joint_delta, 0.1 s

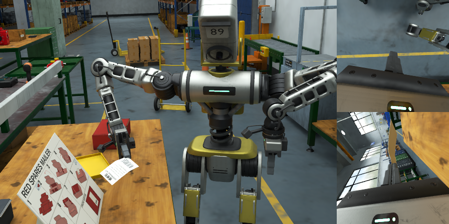R joints 47 110 -112 133 65 49 -98, 299 -307 976, 87 48 -8, -10 2 -100, 0. L joints 129 48 -135 137 98 -63 169, 298 187 963, 0 0 -100, -100 -3 0, 0. Torso joints 424. Base. Camera 1388 122 1514, -92 -23 -31, -23 97 -3

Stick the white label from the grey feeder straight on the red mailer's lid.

R513459567465480439568499
